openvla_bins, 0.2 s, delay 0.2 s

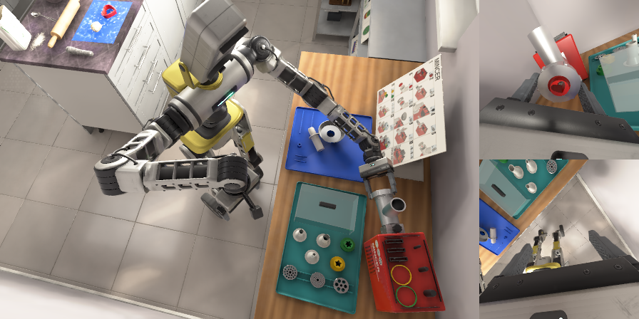R 4 114 850, 9 42 90, -68 69 -25, 110. L 520 122 1125, 4 89 -45, -69 35 63, 75. Base. Camera 2076, -9 -42 -90

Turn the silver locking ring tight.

128 128 128 128 128 128 255 128 128 128 124 55 166 200 128 128 128
